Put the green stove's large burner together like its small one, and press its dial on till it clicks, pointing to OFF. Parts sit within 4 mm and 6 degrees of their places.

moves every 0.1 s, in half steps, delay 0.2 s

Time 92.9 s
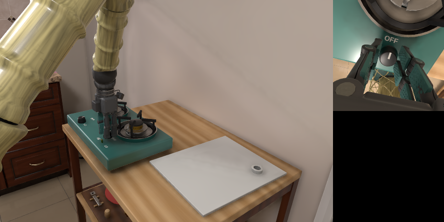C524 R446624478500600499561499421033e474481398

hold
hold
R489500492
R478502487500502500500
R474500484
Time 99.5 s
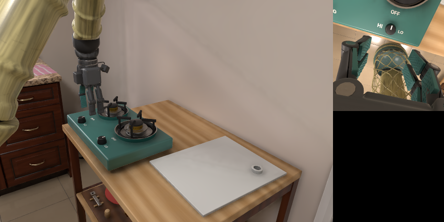C524 R435596470500600500560500420070e469466379

hold
R500500500
hold
hold
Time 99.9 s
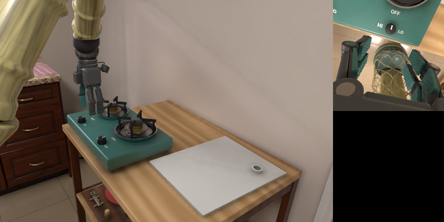C524 R435596470500600500560500420070e469466379

hold
hold
hold
hold
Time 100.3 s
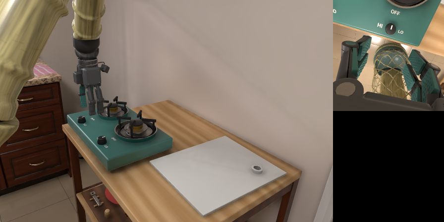C524 R435596470500600500560500420070e469466379

hold
hold
hold
hold
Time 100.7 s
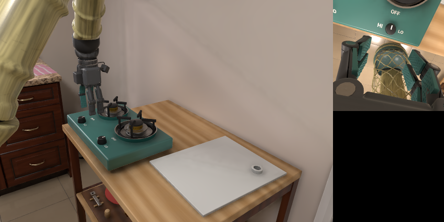C524 R435596470500600500560500420070e469466379

done
